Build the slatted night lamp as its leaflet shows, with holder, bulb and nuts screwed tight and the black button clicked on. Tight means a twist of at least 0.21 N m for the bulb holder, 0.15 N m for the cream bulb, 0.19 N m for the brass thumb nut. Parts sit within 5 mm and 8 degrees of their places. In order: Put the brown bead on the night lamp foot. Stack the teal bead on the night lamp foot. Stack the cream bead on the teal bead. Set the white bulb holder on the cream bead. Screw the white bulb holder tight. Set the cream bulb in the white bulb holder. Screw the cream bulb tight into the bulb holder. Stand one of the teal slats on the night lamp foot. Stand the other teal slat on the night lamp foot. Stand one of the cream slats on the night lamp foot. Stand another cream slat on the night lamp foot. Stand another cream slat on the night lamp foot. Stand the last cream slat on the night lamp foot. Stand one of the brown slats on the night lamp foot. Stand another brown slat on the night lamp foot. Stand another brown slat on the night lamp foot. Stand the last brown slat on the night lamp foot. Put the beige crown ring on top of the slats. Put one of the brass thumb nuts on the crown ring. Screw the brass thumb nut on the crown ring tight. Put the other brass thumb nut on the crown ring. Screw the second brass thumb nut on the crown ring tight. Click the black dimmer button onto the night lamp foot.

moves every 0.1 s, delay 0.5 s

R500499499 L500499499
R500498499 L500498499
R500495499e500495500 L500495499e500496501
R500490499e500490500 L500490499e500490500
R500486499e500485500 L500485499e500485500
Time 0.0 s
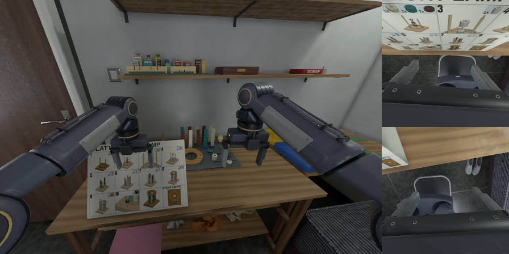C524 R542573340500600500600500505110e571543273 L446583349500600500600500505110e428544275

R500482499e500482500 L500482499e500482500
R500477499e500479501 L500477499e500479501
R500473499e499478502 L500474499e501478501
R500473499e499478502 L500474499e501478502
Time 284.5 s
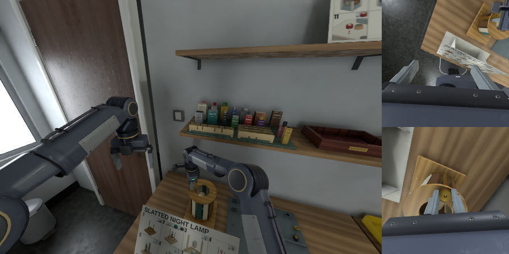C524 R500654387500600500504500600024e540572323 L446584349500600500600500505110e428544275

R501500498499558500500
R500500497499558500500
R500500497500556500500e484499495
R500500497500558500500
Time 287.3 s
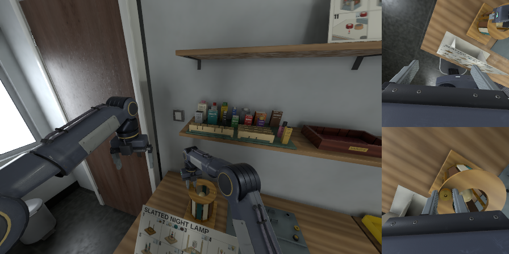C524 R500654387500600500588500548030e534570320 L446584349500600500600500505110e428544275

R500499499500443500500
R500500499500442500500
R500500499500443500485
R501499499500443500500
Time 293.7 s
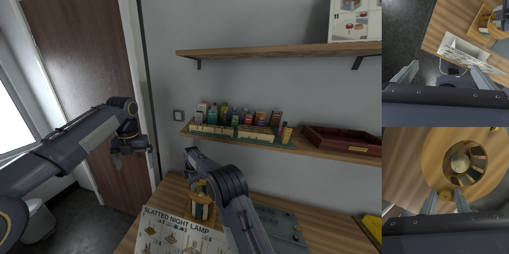C524 R500654387500600500536500407037e523569316 L446584349500600500600500505110e428544275

R543494476500490500500
R552498481500490500500
R555501484500489500504
R555504487500489500497
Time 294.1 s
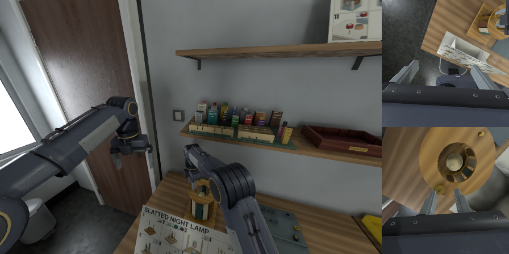C524 R503646380500600500542500409037e526562310 L446584349500600500600500505110e428544275

R555506488499489500500
R556510490499489500500
R556513492500489500507
R555516493500489499500
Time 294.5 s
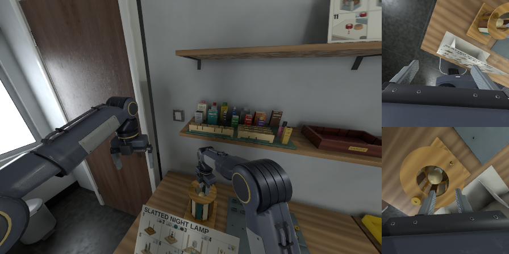C524 R523645372500600501556501417041e540553303 L446584349500600500600500505110e428544275

R554517494500488499500
R553517495500488500500
R554517495500489500500
R554518494500489500500
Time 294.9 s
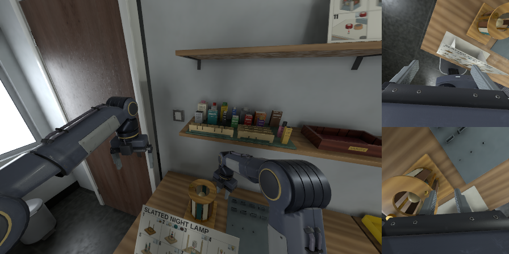C524 R546650368500600500569500427038e553551301 L446584349500600500600500505110e428544275

R553518494500489500500
R553518494501489500500
R554519494501489499500
R553518494500489499500
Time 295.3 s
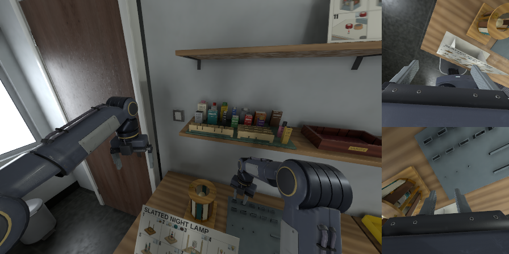C524 R569657366500600500580500440038e563554302 L446584349500600500600500505110e428544275

R554519494500488500500
R553518494500488500500
R553518494500489499500
R552519495500489499500
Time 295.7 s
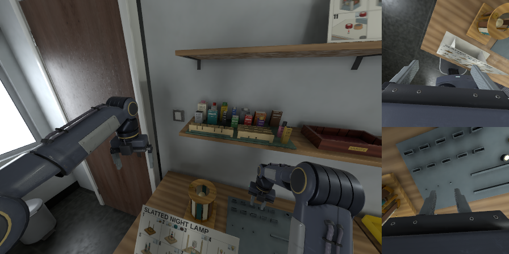C524 R591665364500600500589501454038e574559304 L446584349500600500600500505110e428544275

R553522495501488500500
R552524495501488500500
R550526494501489500500
R544528495500489499500
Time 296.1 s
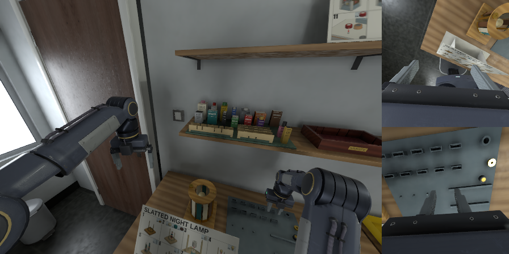C524 R614674362500600500595500470038e585567307 L446584349500600500600500505110e428544275

R537529496500490499500
R523529498501492499500
R512526498501495500500
R502514499
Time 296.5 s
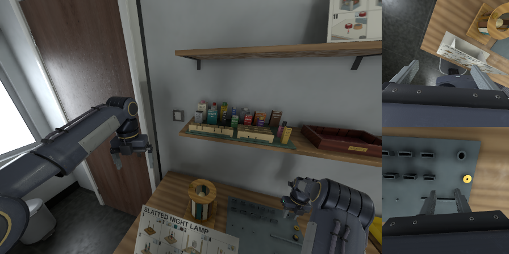C524 R636684360499600500599501486038e598580309 L446584349500600500600500505110e427544275

hold
R499498499500500499500
hold
R499499499
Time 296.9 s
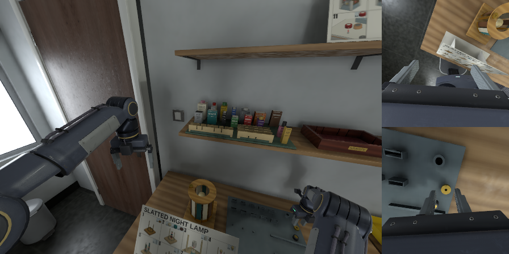C524 R648697359499600500600501498038e605594310 L446584349500600500600500505110e427544275

R498502498
R497505497
R497509497
R499511498500500500477
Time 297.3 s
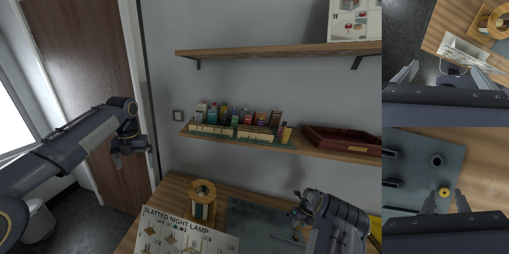C524 R648698359500600500600500499038e605594311 L446584349500600500600500505110e427544275

R499509499
R500503499
hold
R499499499
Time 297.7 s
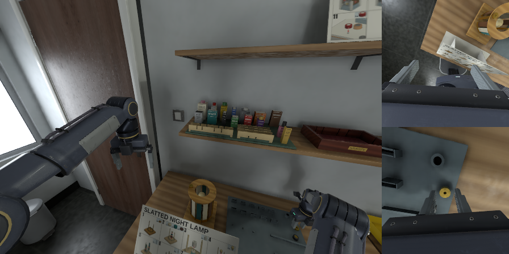C524 R647700358500600500600500499038e605595311 L446584349500600500600500505110e427544275

R499499499
hold
hold
hold
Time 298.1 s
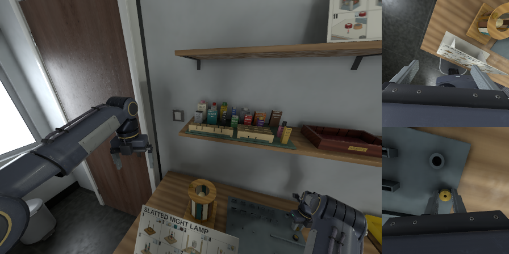C524 R647703358500600500600500499024e606597311 L446584349500600500600500505110e427544275

hold
hold
R498499499
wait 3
R497485499500498500500
R493470499500495500500
R483460500501490500500
R470461501500487500500
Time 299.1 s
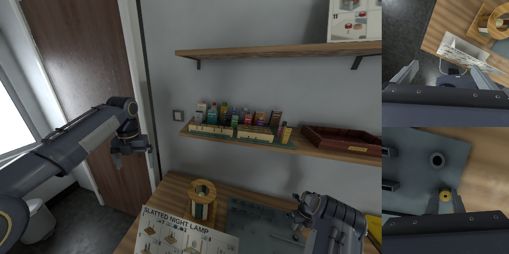C524 R647703358500600500600500499024e606597311 L446584349500600500600500505110e427544275

R461465501500486500500
R455468502500485500500
R453470501500485500500
R451471501500485500500
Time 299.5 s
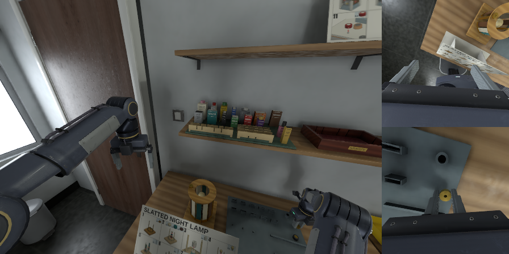C524 R644693358500600500600500506024e603588309 L446584349500600500600500505110e427544275

R451473501499485500500
R451474502499484500500
R451475503500484500500
R450474504500484501500
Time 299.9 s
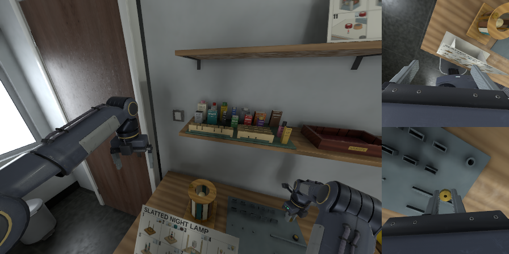C524 R626679359500600501596500528024e595573305 L446584349500600500600500505110e428544275

R450474505500486501500
R451475506500486500500
R450476506500486500500
R450477506500487500500
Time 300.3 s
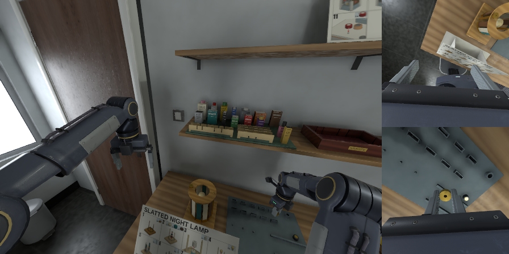C524 R606669360501600500587499549024e586562301 L446584349500600500600500505110e428544275

R450479507500487500500
R448480507500487500500
R449483507500487500500
R448485507500487500500
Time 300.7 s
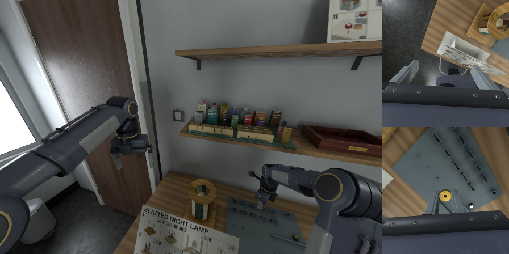C524 R585658363500600500575500566024e580556297 L446584349500600500600500505110e428544275

R448489510500486500500
R447494514500486501500
R451499516500487501500
R457501516500488500500
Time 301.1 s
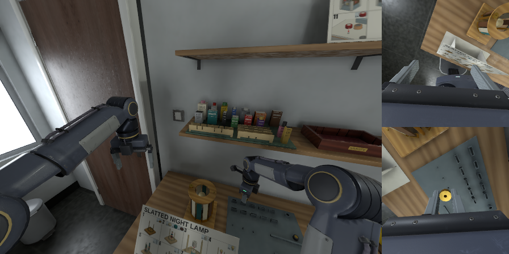C524 R563650366500600500561499579024e573554298 L446584349500600500600500505110e428544275

R465503513500490500500
R475504509500493500500
R487502505501496500500
hold
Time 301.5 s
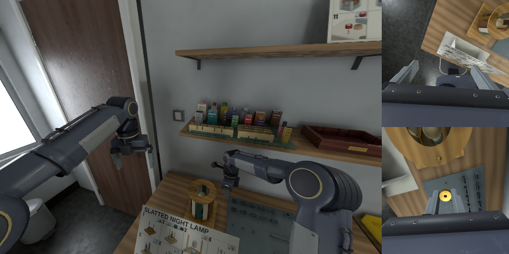C524 R542648372500600500544500590024e566556305 L446584349500600500600500505110e428544275

R500499499
hold
hold
hold
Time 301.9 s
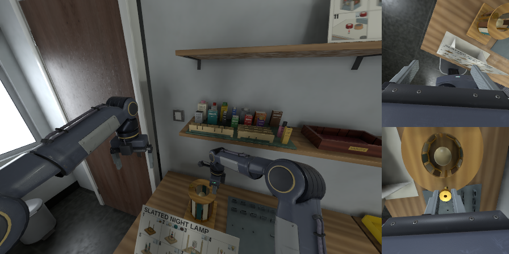C524 R530649376501600500533500594024e560560311 L446584349500600500600500505110e428544275

R501500499
R502500499
hold
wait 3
R500501500
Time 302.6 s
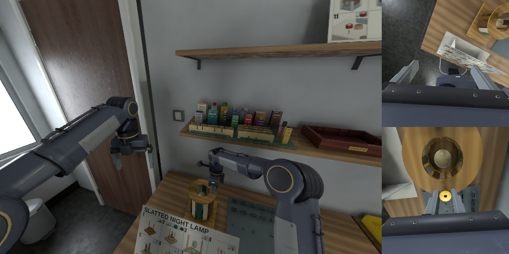C524 R530649377500600500533499594024e560560311 L446584349500600500600500505110e428544275

R500502500
R500502500
R500502499
R500503499
R500504499
R500504499
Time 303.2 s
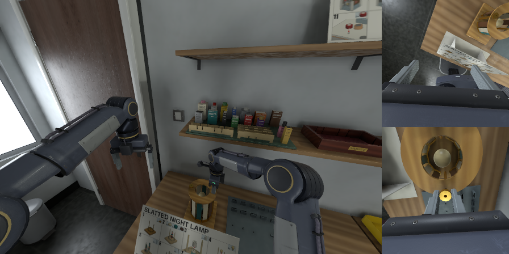C524 R531650377500600500533499594024e560560311 L446584349500600500600500505110e428544275

R500504499
R500504499
hold
R500499499
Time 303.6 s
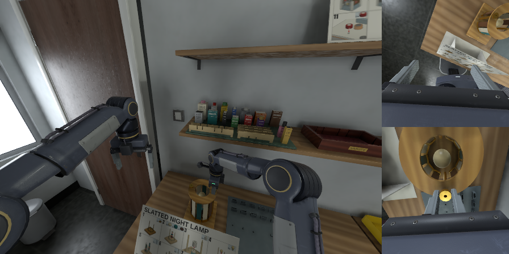C524 R531651377500600500533500594024e560560312 L446584349500600500600500505110e428544275

hold
hold
hold
hold
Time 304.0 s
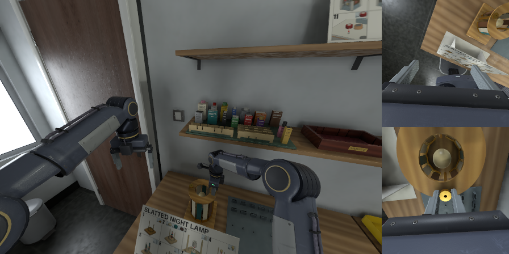C524 R531653377500600500533500594023e560561312 L446584349500600500600500505110e428544275

hold
R500499499500523500500
R500500499500546500500
R500500499500557500500
R500500499500556500500
R499500499500556500500
R499500498500557500500
R499500498500558500500
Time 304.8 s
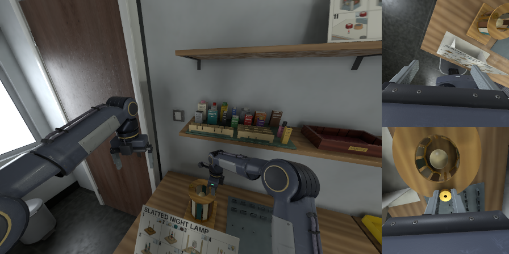C524 R531653377500600500562500578023e558560311 L446584349500600500600500505110e428544275

R499500498500557500500
R498500498500557500500
R498500498501556501500
R498500499501556501500
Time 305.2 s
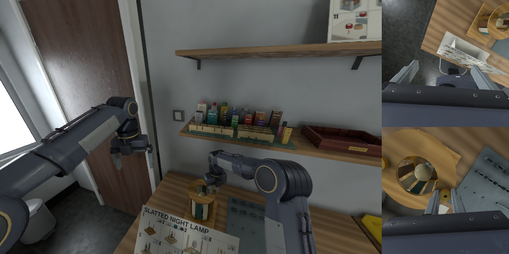C524 R531653377501600500600500507023e552558310 L446584349500600500600500505110e428544275

R498500499500555500514
R498500499500542500508
R498500500501527500500
R499500500501520500500
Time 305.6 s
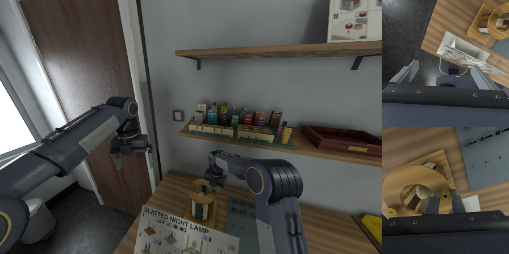C524 R531653377500600500565500424023e545557309 L446584349500600500600500505110e428544275

R501500499500518500500
R501500498500519501500
R500499499500513500500
R500499499500488500500
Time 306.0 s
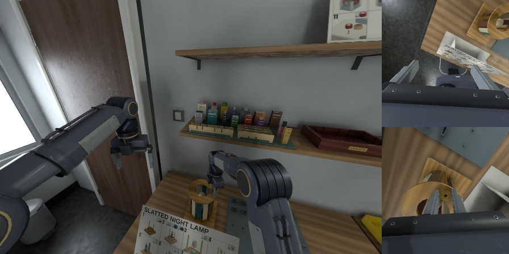C524 R530653377500600500514500401031e539557308 L446584349500600500600500505110e428544275

R500499499500460500500
R501499499500445500500
R501499499500442500500
R501499499500444500500
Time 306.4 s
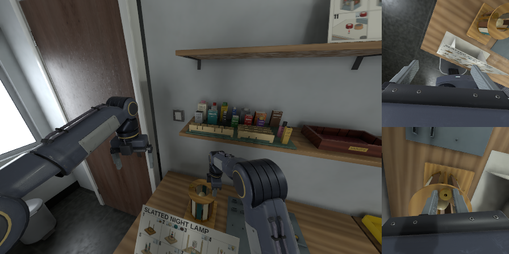C524 R531653377500600500493500400031e537557308 L446584349500600500600500505110e428544275

R500499499500443500500
R500500499500443500500
R500499499500443500500
R500499499500443500500
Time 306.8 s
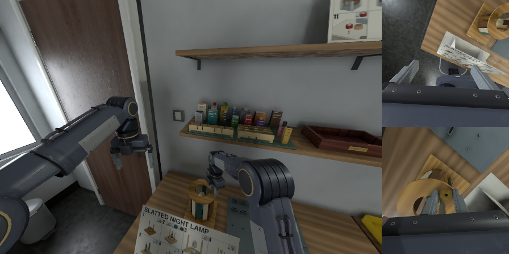C524 R531653377500600500566500425031e543557309 L446584349500600500600500505110e428544275

R500499499500443500500
R501500499500443500500
R500500499500444500500
R500499499500443500500
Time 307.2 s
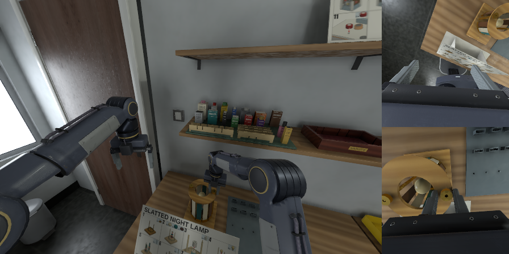C524 R530653377500600500600500498031e550558310 L446584349500600500600500505110e428544275

R500499499500443500500
R501499499500443500500
R500500499500443500500
R500500499500442500500
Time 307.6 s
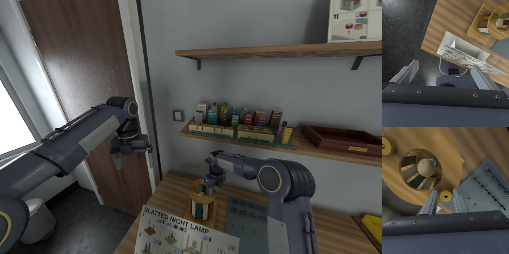C524 R531653377500600500575500566031e557560311 L446584349500600500600500505110e428544275

R500500499500442500484
R500499499500443500500
R500499499500447500500
R500499499501467500500
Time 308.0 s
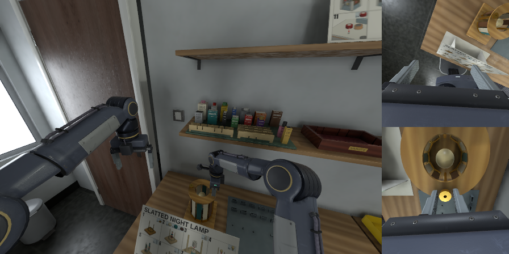C524 R531653377500600500502500600031e563562313 L446584349500600500600500505110e428544275

R499499500501487500500
hold
hold
hold
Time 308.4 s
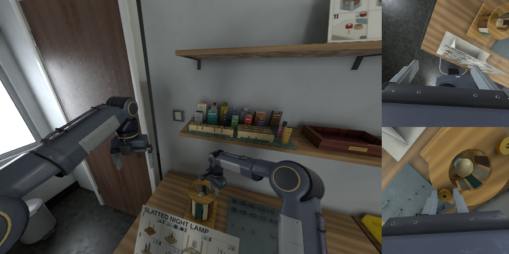C524 R531653377500600499428501570025e567565314 L446584349500600500600500505110e428544275

hold
R499499500501524501500
R499499500501547501500
R499499500501558500500
R499499500501558500500
R499499500500558500500
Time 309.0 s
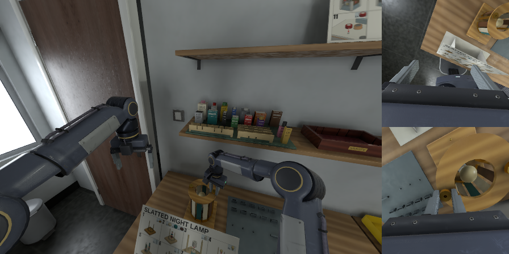C524 R531653377501600499420501561024e568565315 L446584349500600500600500505110e428544275

R499499500500557500500
R499499500501558500500
R499499499501557500500
R499499499500558500500
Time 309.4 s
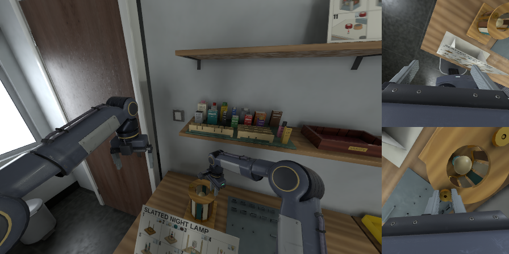C524 R531653377500600500473500596024e564563313 L446584349500600500600500505110e428544275

R499499499500556500500
R499499499500557500500
R499499499500556500500
R499499499500541500500
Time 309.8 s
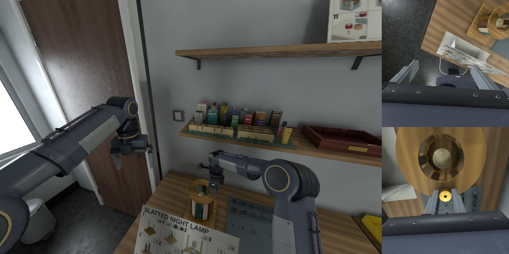C524 R531653377500600500554500584024e558560312 L446584349500600500600500505110e428544275

R499499499500527500500
R498499499500521500500
R498499499500519500500
R498499499500518500500
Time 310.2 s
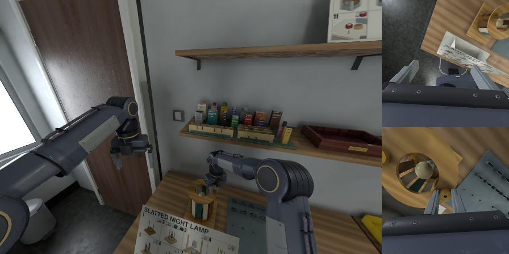C524 R531653377500600500599500517024e552559311 L446584349500600500600500505110e428544275

R498499499500519500500
R498499499500519500500
R498499499500518500500
R498499499500518500500
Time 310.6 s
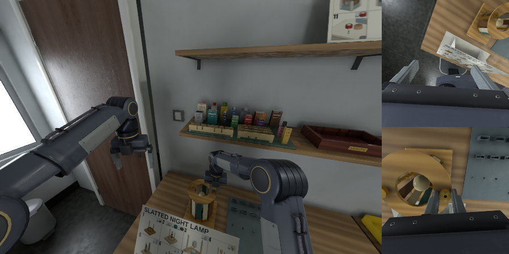C524 R531653377500600500597500475024e549558310 L446584349500600500600500505110e428544275

R498499499500519500500
R498499499501518500500
R498499499501518500500
R498499499500519500500
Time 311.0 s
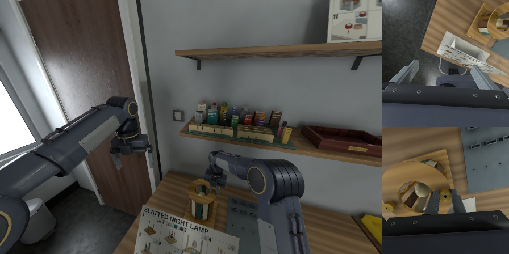C524 R531653377500600500586500450024e547558310 L446584349500600500600500505110e428544275

R498499499500519500500
R498499499500519500500
R498499499500518501500
R498499499500518501500
